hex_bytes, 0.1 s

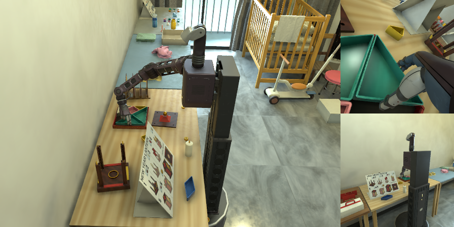R -265 1184 1529, 3 100 2, 37 1 -93, 72, tips 13 -5 105, 20 83 106, 5 76 105, -9 36 47, -18 35 43. Base. Camera 1226, 1 59 81, 100 -2 0

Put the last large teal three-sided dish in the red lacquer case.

80080080C8008008004AA800800800800800800800800800800800800800800800800800800
